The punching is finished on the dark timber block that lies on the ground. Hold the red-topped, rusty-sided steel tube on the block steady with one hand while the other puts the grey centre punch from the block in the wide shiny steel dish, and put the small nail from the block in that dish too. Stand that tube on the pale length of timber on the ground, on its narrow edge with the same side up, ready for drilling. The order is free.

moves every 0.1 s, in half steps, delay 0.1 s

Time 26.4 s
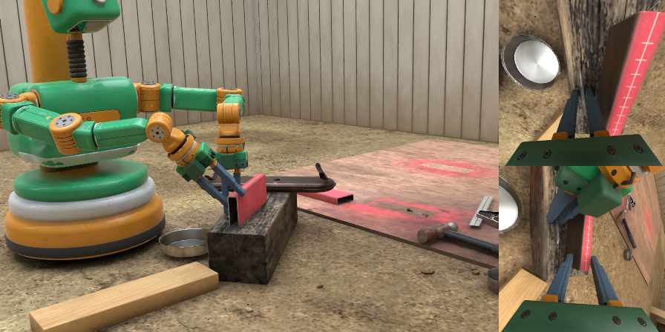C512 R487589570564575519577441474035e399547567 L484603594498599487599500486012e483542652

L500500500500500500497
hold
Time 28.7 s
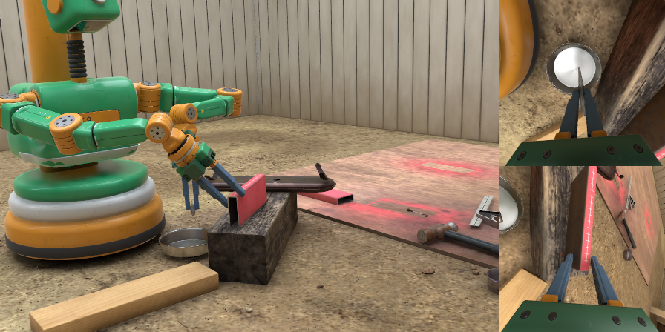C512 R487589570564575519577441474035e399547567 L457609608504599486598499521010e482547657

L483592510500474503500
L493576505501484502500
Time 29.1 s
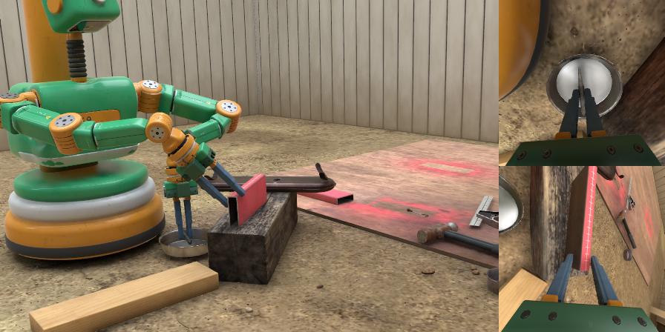C512 R487589570564575519577441474035e399547567 L454627609506599488594499535010e480555655

hold
hold
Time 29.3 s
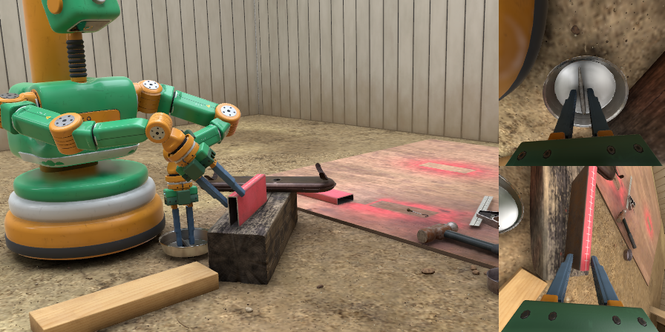C512 R487589570564575519577441474035e399547567 L454629609505599488593499536022e480556655

hold
hold
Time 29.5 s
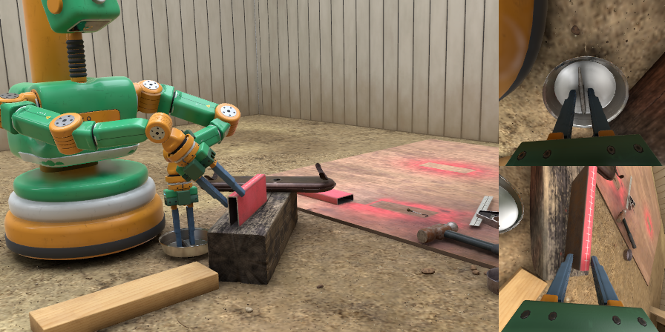C512 R487589570564575519577441474035e399547567 L454629609505599488593500536022e480556655

L502476499500506500500
L503448500502514499500
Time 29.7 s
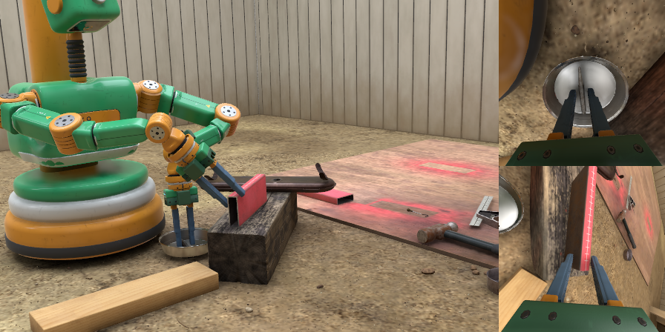C512 R487589570564575519577441474035e399547567 L454629609505599488593500536022e480556655

L511436505503522498500
L520436510503530498500
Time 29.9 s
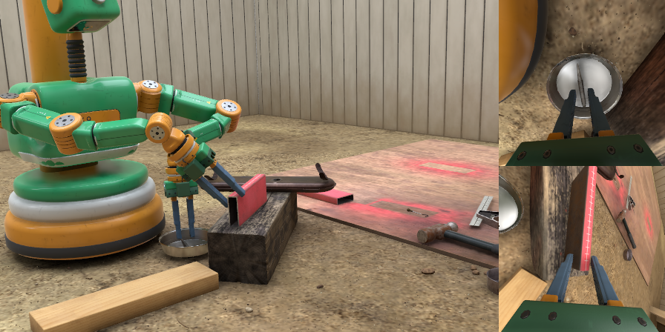C512 R487589570564575519577441474035e399547567 L454622609505599487596499530022e480553656

L538436519504536499500
L556436526506536498500
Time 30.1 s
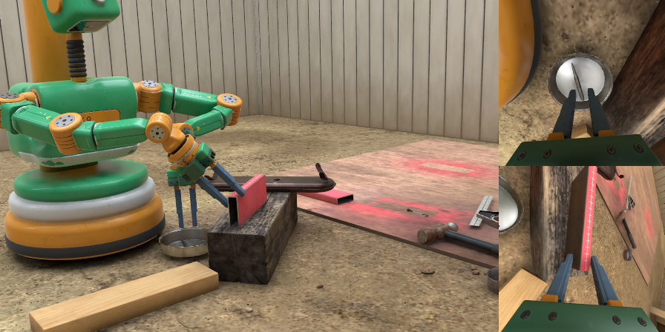C512 R487589570564575519577441474035e399547567 L458613611503599488599499515022e482546661

L564438528506536498500
L564442528506536498500
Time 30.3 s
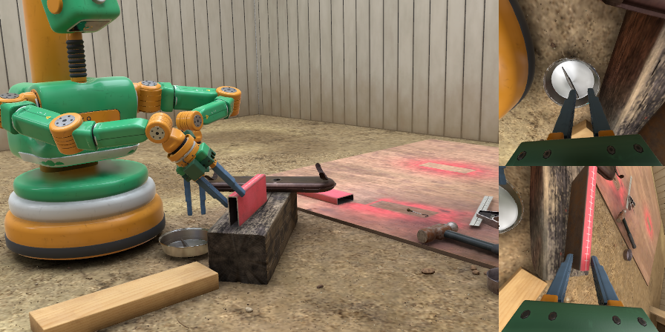C512 R487589570564575519577441474035e399547567 L463608614502599489600498505022e481544665

L564442528506536498500
L565442530505536497500
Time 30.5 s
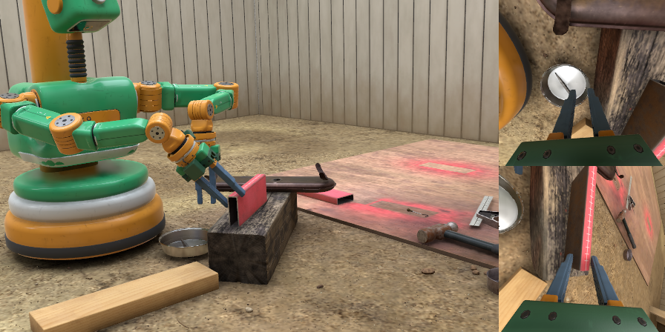C512 R487589570564575519577441474035e399547567 L469602617501599490600498492022e480540670

L567442528505536497500
L567442528508536497500
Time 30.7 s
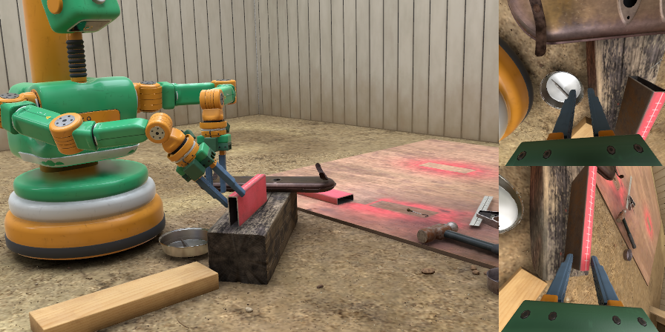C512 R487589570564575519577441474035e399547567 L476596620500600491598498479022e479538675

L570444526508536497500
L573450524507538495497
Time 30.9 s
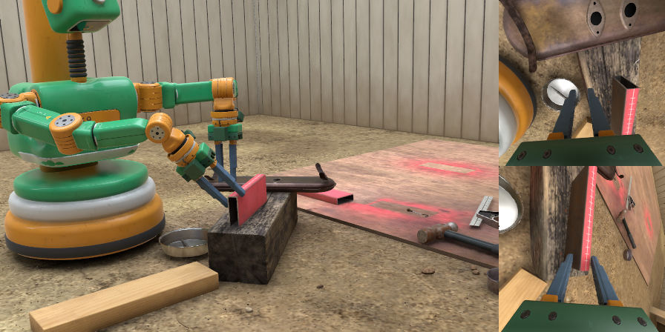C512 R487589570564575519577441474035e399547567 L485588623499600493593498462022e478536676

L572462515507536495500
L571474506507536495500
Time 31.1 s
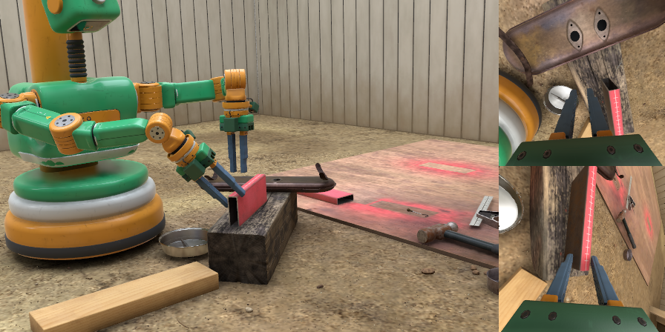C512 R487589570564575519577441474035e399547567 L490584625499600494588498453019e478536676

L568494496505538497500
L567508484505538497500
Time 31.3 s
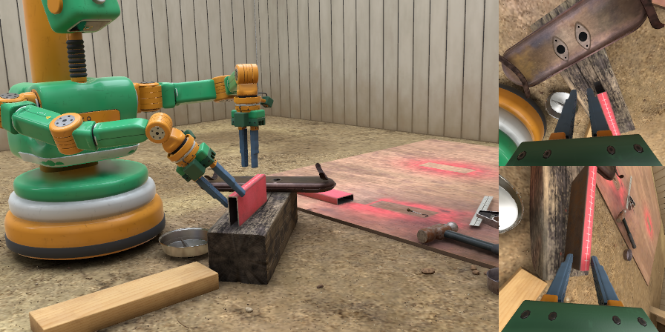C512 R487589570564575519577441474035e399547567 L497582625498600496581499442019e479536673

Re501502502 L569524476507536495500e514498448
L565536471505534494500
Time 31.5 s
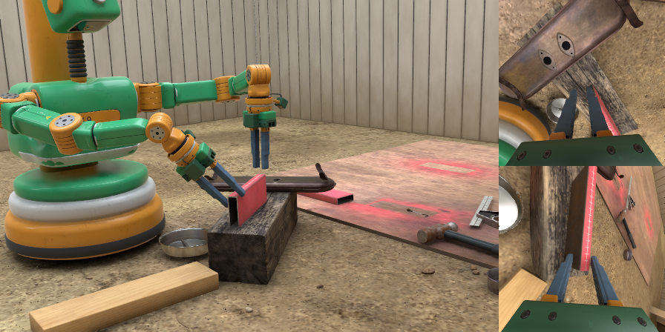C512 R487589570564575519577441474035e399547567 L504584623497600498573500431019e481536668

L554550476503526493500
L537560483502518496500
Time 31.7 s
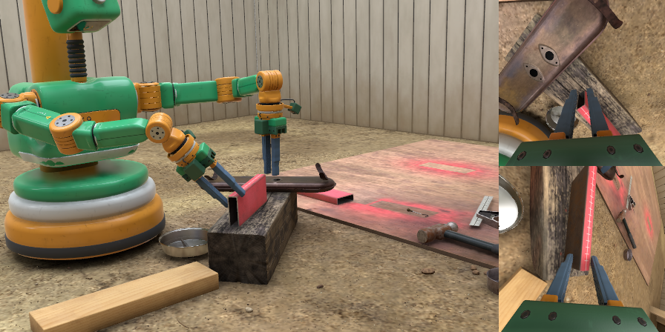C512 R487589570564575519577441474035e399547567 L511588620498600499564501423019e482536662

L519558492
L508548497
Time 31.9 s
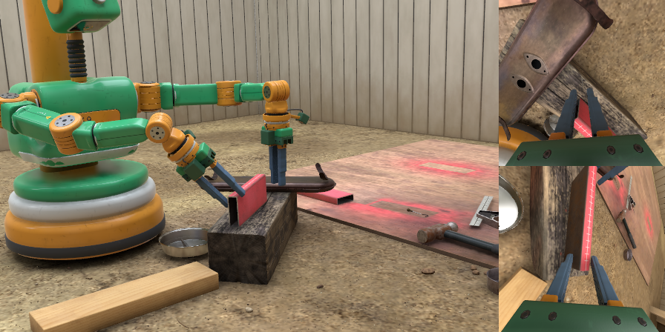C512 R487589570564575519577441474035e399547567 L514595619498600500560502420019e483538658

L502528499498500497500
hold
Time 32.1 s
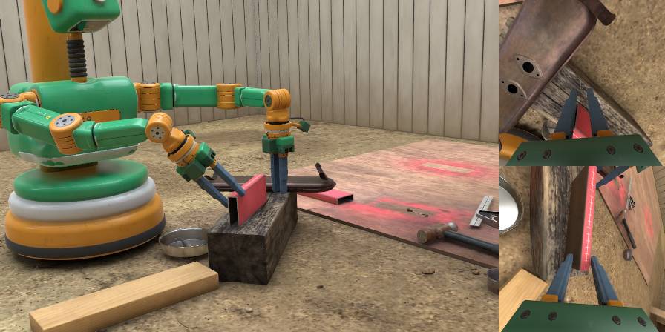C512 R487589570564575519577441474035e399547567 L514600619499600500560501420019e483539657

hold
hold
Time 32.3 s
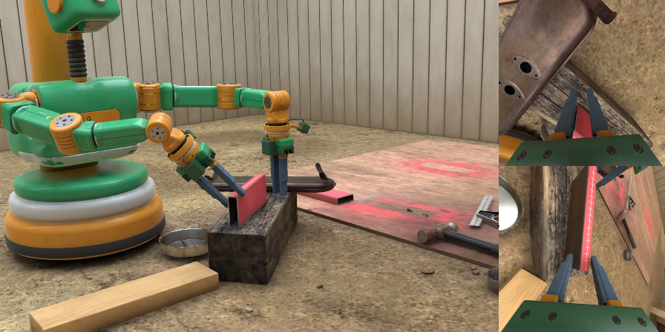C512 R487589570564575519577441474035e399547567 L514600619499600500560500420019e483540658

L501502502
L500506503
L500510503500498500500
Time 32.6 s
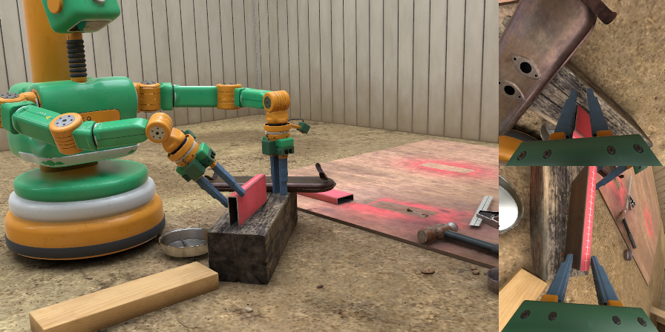C512 R487589570564575519577441474035e399547567 L515600619500600500560500420019e483540658

L500510503
L500508503502496499500
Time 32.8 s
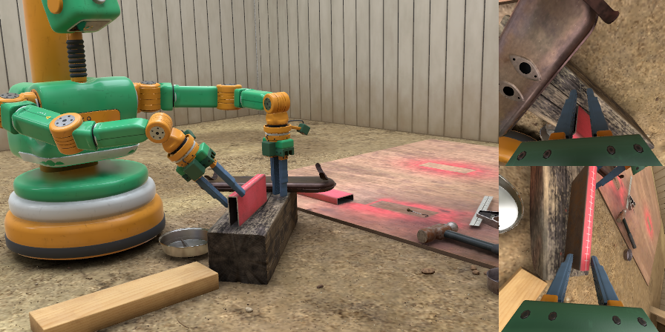C512 R487589570564575519577441474035e399547567 L515601619499600500561500420019e483540658

L498508504
L498508501
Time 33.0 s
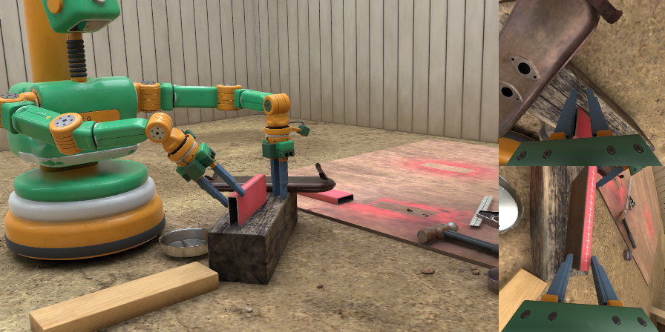C512 R487589570564575519577441474035e399547567 L514602619500600500562500421019e483541658

L498508501
L500508500
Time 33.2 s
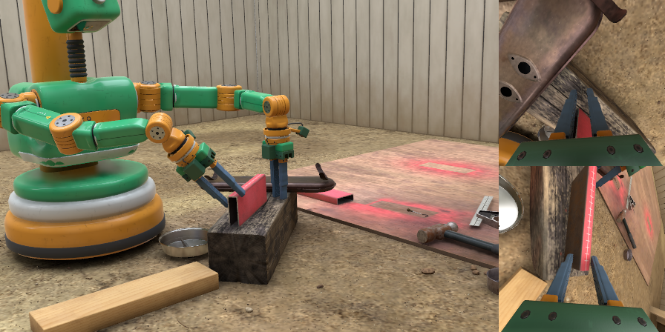C512 R487589570564575519577441474035e399547567 L514603620500600500562500422019e483541658

L500510500
L500510500
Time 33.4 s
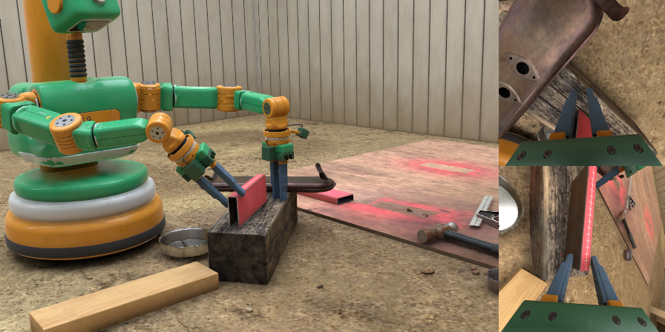C512 R487589570564575519577441474035e399547567 L514604620500600500562500422019e483541658

R500500500500500500500 L500500500
hold
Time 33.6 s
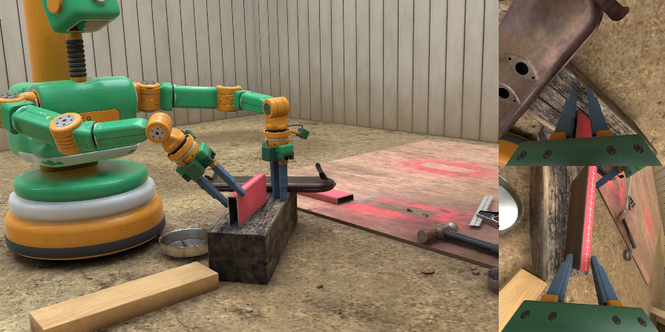C512 R487589570564575519577441474035e399547567 L514604620500600500562500422019e483541658

hold
hold
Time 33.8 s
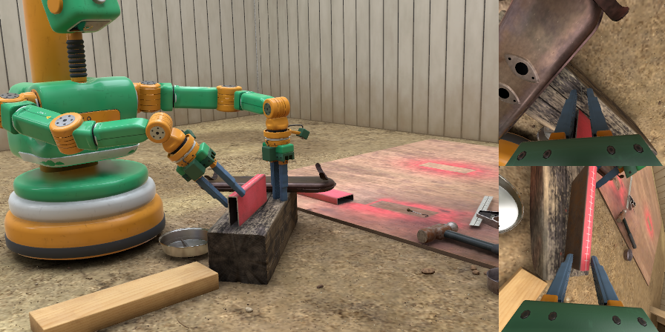C512 R487589570563575519577442474035e399547567 L515604620500600500562500421019e483541658

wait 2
L498500501499500498496
hold
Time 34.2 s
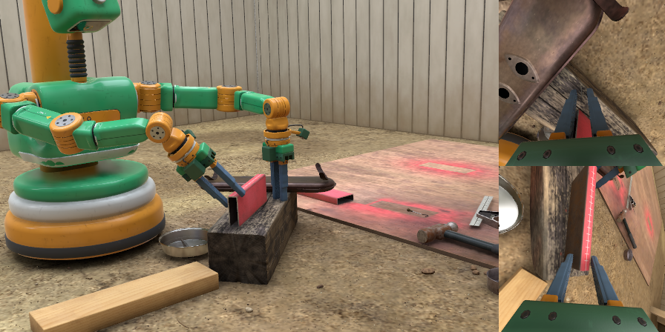C512 R487589570563575519577442474035e399547567 L514604620500600500562500422015e483541659

L500500500500500500496
hold
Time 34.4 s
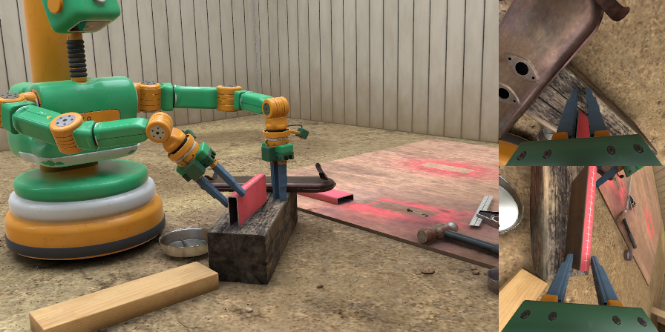C512 R487589570563575519577442474035e399547567 L514604620501600500562499421011e483541659

L500500500500500500497
hold
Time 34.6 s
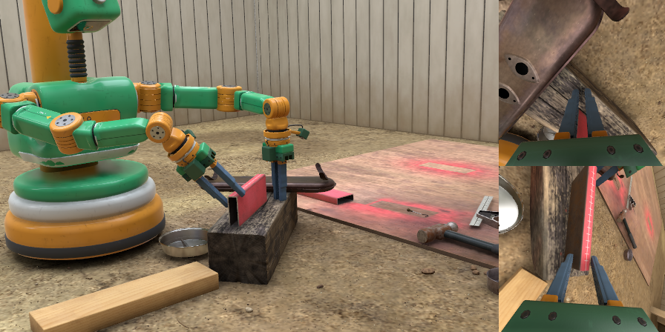C512 R487589570563575519577442474035e399547567 L515604620500600500562500422006e483541659

L497500500500500500497
hold
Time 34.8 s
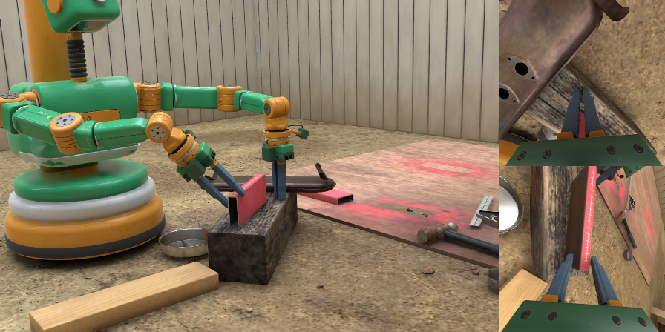C512 R487589570563575519577442474035e399547567 L515604620500600500562500422001e483541659

L500498500
L500492500
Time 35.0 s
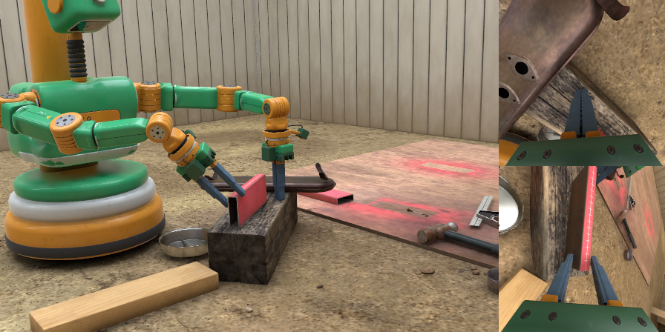C512 R487589570563575519577442474035e399547567 L514604620500600500562500422001e483541659

L500482500
L500472500
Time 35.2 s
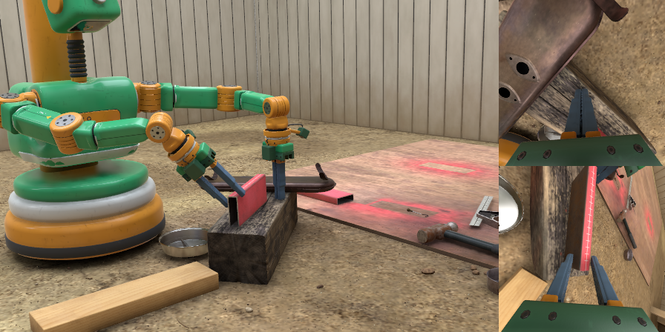C512 R487589570563575519577442474035e399547567 L514602620500600500562500422001e483541659

L500474500
hold
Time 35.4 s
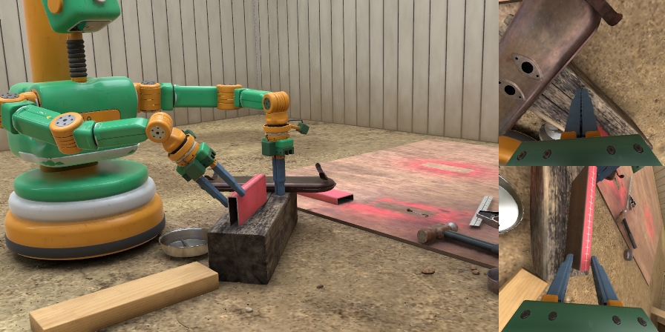C512 R487589570563575519577442474035e399547567 L514600620500600500562500421001e483540659

hold
hold
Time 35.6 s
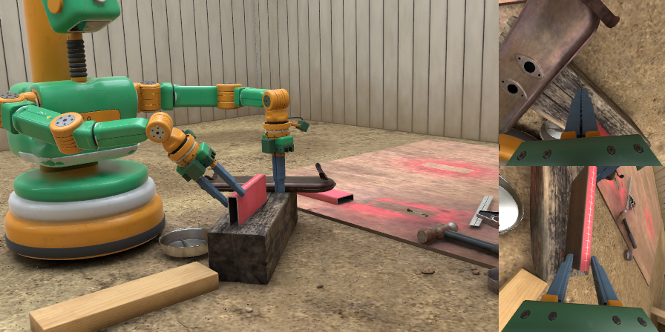C512 R487589570563575519577442474035e399547567 L514599620500600500562500421001e483540659

L478486513
L453472524500504500500
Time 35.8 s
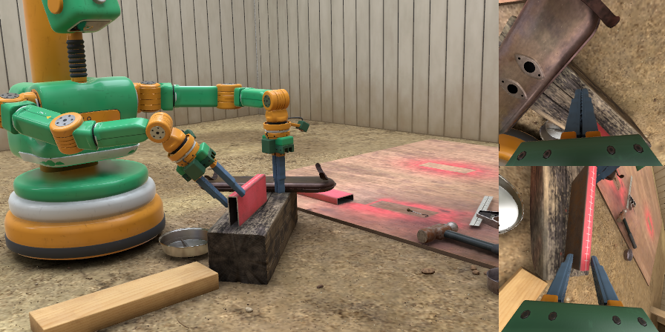C512 R487589570563575519577442474035e399547567 L513598621500600500562500421001e482539661

L432464529500508500500
L412462528501508502500
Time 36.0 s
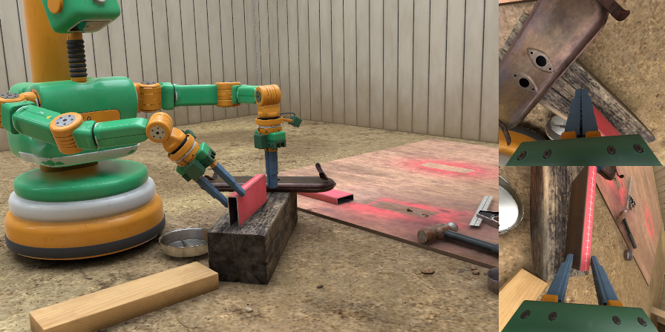C512 R487589570563575519577442474035e399547567 L506594623501600500560499420001e481538667

L400472515500508503500
L394486500501510504500
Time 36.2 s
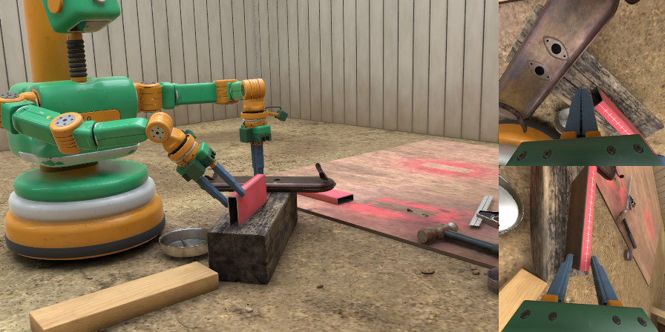C512 R487589570563575519577442474035e399547567 L499591625502600500558498418001e480538671

L394504482502510506500
L398516467501510504500
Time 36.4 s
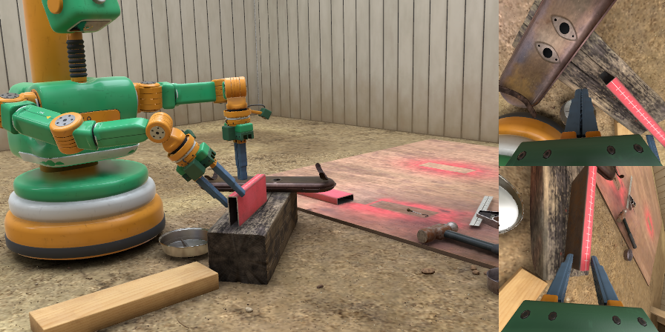C512 R487589570563575519577442474035e399547567 L488590624502600500555499416001e479537674

L401522458501510504500
L403530457501510504500
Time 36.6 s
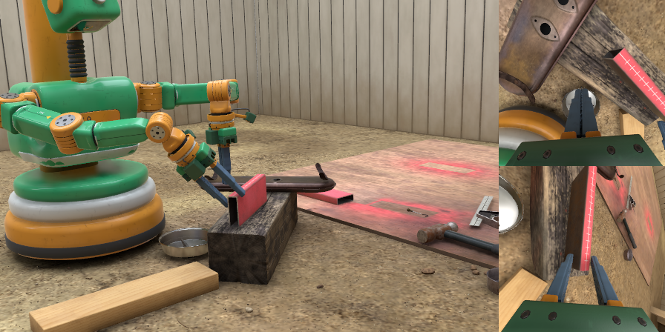C512 R487589570563575519577442474035e399547567 L478592620502600500552499415001e480538671

L413548461499510506500e511516440
L429568470498510504500
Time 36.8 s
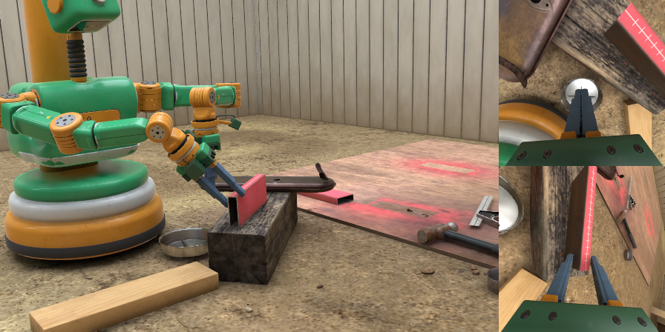C512 R487589570563575519577442474035e399547567 L467598614502600501548500412001e482540661

L454586481498510504500
L476598490498510504500
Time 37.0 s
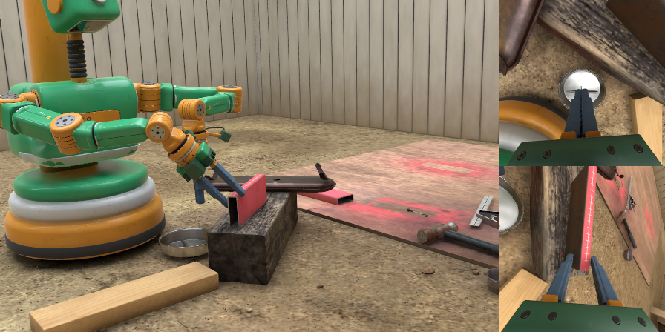C512 R487589570563575519577442474035e399547567 L462604612502600501546500411001e483542658

L490600497498508504500
L494592499498508501500
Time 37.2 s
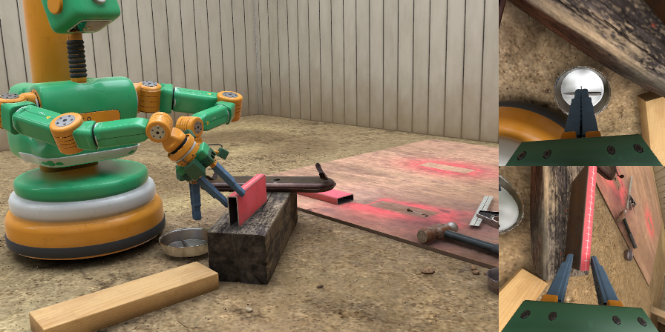C512 R487589570563575519577442474035e399547567 L461615612501600501543501410001e482546656

L497572500
L500550500497502500512
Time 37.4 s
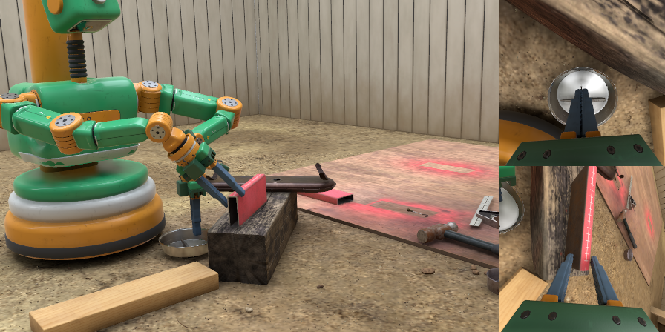C512 R487589570563575519577442474035e399547567 L461626612500600502540501409001e481552654

L500526500
L500510500
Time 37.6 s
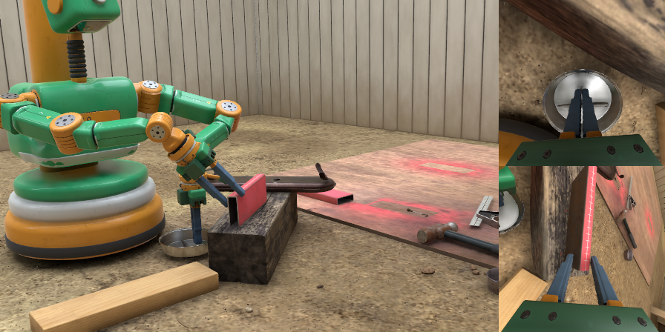C512 R487589570563575519577442474035e399547567 L461629612500600501540501408013e481553654

hold
hold
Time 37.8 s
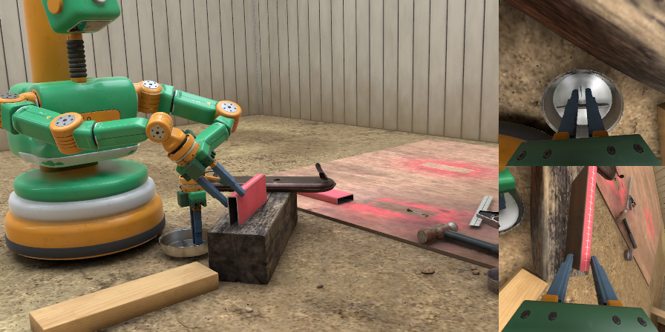C512 R487589570563575519577442474035e399547567 L461630612500600501540500408013e480554654

hold
R500500500499500498526 L498470501497494502500
R497496500 L499440498495486506500
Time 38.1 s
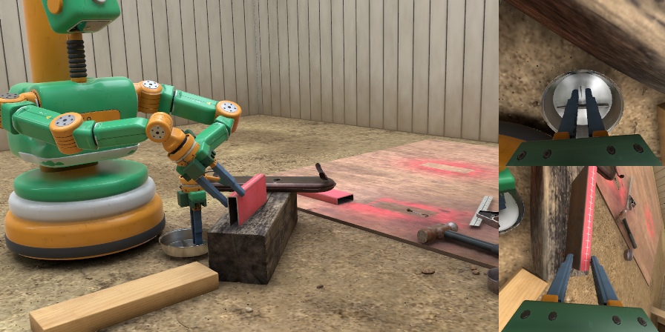C512 R487589570563575519577442474035e399547567 L461630612501600500540500408013e480554655

R485476496 L499420496490478510500
R467456494500498500500 L503414493487472512500
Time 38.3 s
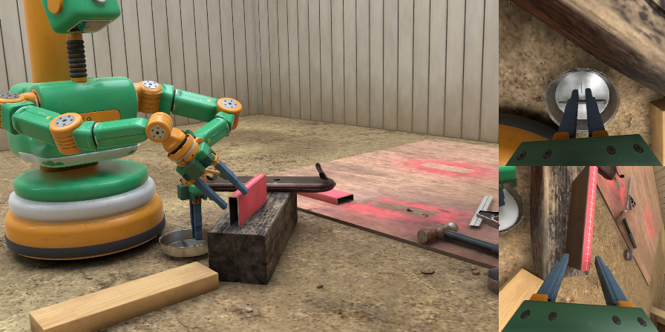C512 R487589570563575519577441474061e397547565 L461621611498600497546498411013e481549659

R438452500495490506500 L511412487485468513500
R413462506489482513500 L522416479486466515500
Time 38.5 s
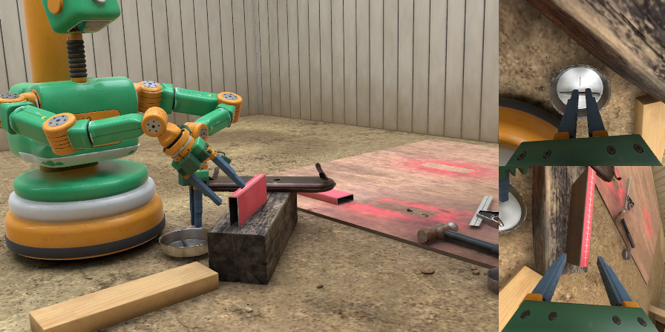C512 R484585569564575519577441475061e395546562 L461614611495600492553496415013e481547662

R395476508486476518500 L536420472486466515500
R389486513485472520500 L546424465488468514500
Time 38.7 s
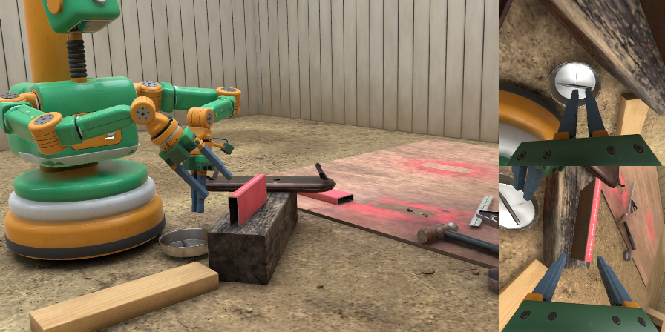C512 R475580570560578519580443481061e390545557 L463605609491599486563494423013e481543666

R384490514485470523500 L554426459485468513500
R384490514485470523500 L557428457485468513500
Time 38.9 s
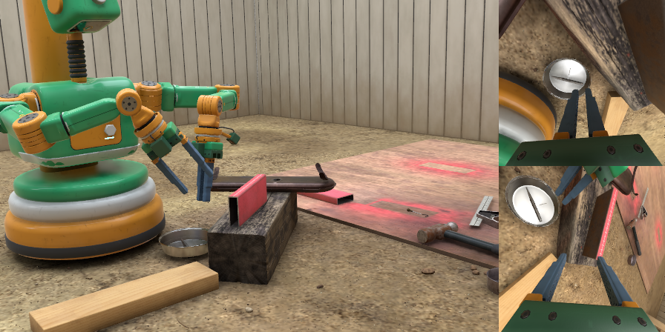C512 R464579571553583520585447492061e384543552 L468597606488597480572494431013e481541668

R383488512485468523500 L563430455485466513500
R383490512485470523500 L565438453484466512540e506486484
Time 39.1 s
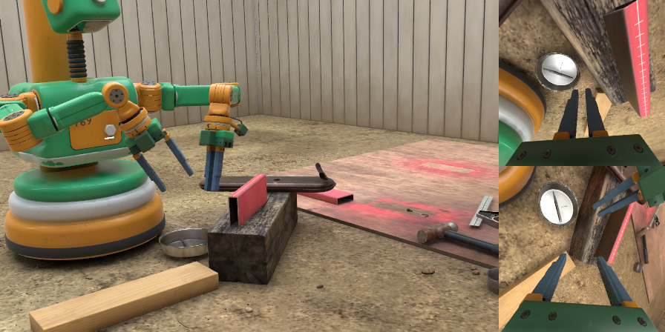C512 R452577572545587519588453504061e378541549 L474589601485595473580495440013e481539668

R385490511485470523500 L566454455484466512540e507488483
R389490510485472523500 L565470453484466512537
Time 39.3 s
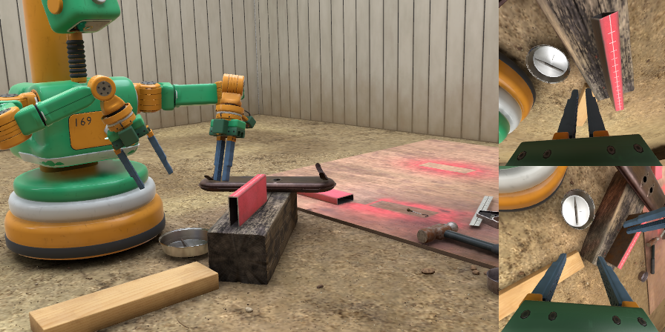C512 R440576573537591518590460516061e373539547 L480583597484593466586497450023e482538666

R408492509488476521500 L557488459485470510500
R433494506492482516500 L546500467487476507500
